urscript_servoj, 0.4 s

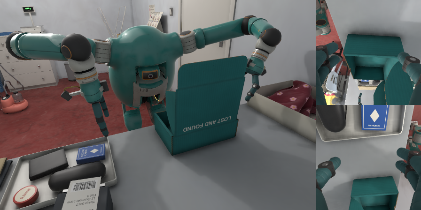R joints 119 86 -80 101 -70 87 44, 514 -282 923, -1 12 -99, -100 4 2, 90, tips 0 -54 146, 12 53 146, -12 53 147. L joints 113 96 -83 105 -51 69 28, 488 264 914, 0 -49 -87, 100 1 0, 96, tips 0 58 146, 12 -56 147, -12 -56 147. Torso joints 364. Base. Camera 1058 -284 1238, -84 29 -46, 34 94 -4
servoj([2.0696, 1.4951, -1.3969, 1.7609, -1.2224, 1.5122, 0.7748]) # right
rq_move(72) # right
set_thumb([0.000, -0.054, 0.146]) # right
set_index([0.012, 0.053, 0.146]) # right
set_middle([-0.012, 0.053, 0.147]) # right
servoj([1.9807, 1.6783, -1.4536, 1.8314, -0.8950, 1.2090, 0.4905]) # left
rq_move(60) # left
set_thumb([0.000, 0.058, 0.146]) # left
set_index([0.012, -0.056, 0.147]) # left
set_middle([-0.012, -0.056, 0.147]) # left
set_torso([0.364])
set_base([0.000, 0.000, 0.0000])

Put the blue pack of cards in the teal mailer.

servoj([1.9997, 1.6376, -1.4254, 1.8612, -1.3402, 1.5100, 0.7868]) # right
rq_move(92) # right
set_thumb([0.000, -0.051, 0.146]) # right
set_index([0.012, 0.047, 0.146]) # right
set_middle([-0.012, 0.047, 0.147]) # right
servoj([1.9809, 1.6780, -1.4535, 1.8315, -0.8955, 1.2093, 0.4913]) # left
rq_move(61) # left
set_thumb([0.000, 0.057, 0.146]) # left
set_base([0.000, 0.000, 0.0001])
